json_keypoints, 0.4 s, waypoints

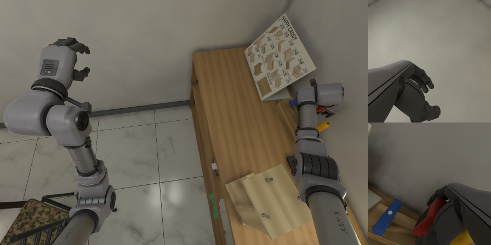R 597 -622 952, 9 2 -100, 14 -99 -1, 66, tips 15 7 124, 24 88 125, 5 88 125, -14 87 122, -36 87 110. L 580 293 1275, 74 4 -67, -67 9 -74, 36, tips 15 -21 124, 23 -72 125, 5 -73 125, -13 -72 122, -34 -74 110. Base. Head 0 66. Camera 220 0 1633, 41 0 -91, 0 -100 0
{"right": {"points": [586.8, -624.4, 1071.8, 591.3, -579.7, 952.5, 603.0, -665.1, 952.1], "thumb": [15.0, 6.5, 124.5], "index": [24.2, 87.6, 125.4], "middle": [5.0, 87.9, 125.2], "ring": [-14.4, 87.2, 121.8], "little": [-36.4, 86.8, 109.8]}, "left": {"points": [491.1, 288.7, 1355.1, 561.2, 295.6, 1253.9, 599.0, 290.5, 1295.5], "thumb": [14.8, -21.1, 124.4], "index": [22.8, -72.3, 125.2], "middle": [5.0, -72.8, 125.3], "ring": [-13.1, -72.5, 121.6], "little": [-33.6, -73.6, 109.7]}, "base": [0.0, 0.0, 0.000], "head": [0.000, 1.150]}

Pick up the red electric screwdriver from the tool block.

{"right": {"points": [586.3, -624.7, 1071.9, 591.5, -585.0, 952.6, 601.8, -660.3, 952.2], "thumb": [15.0, 11.5, 124.5], "index": [24.1, 81.6, 125.4], "middle": [5.0, 82.0, 125.2], "ring": [-14.3, 81.3, 121.8], "little": [-35.4, 83.7, 109.8]}, "left": {"points": [491.0, 289.0, 1354.3, 560.9, 295.8, 1253.0, 598.9, 290.7, 1294.8], "thumb": [14.9, -21.0, 124.4], "index": [22.9, -72.3, 125.1], "middle": [5.0, -73.5, 124.6], "ring": [-12.8, -72.6, 121.6], "little": [-33.4, -73.8, 109.7]}, "base": [-0.3, 0.0, 0.000]}
